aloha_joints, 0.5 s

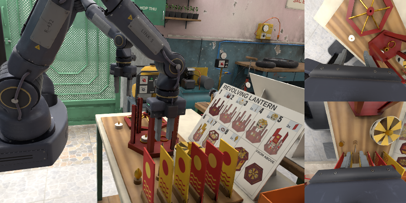R joints 2 28 -9 102 -20 49 90, 456 -294 927, 0 0 -100, 100 5 0, 26. L joints 1 32 28 108 -39 59 -89, 416 98 957, 0 0 -100, 67 -75 0, 54. Torso joints 523. Base. Camera 181 -894 1251, 34 89 -31, 94 -34 7
[0.024, 0.563, 0.495, 1.880, -0.681, 1.033, -1.549, 0.49, 0.031, 0.481, -0.159, 1.773, -0.357, 0.862, 1.578, 0.24, 0.523, 0.000, 0.000, 0.000]

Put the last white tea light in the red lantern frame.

[0.105, 0.751, 0.401, 1.985, -0.941, 0.786, -1.649, 0.49, 0.030, 0.480, -0.159, 1.773, -0.357, 0.863, 1.578, 0.24, 0.522, 0.000, 0.000, 0.000]
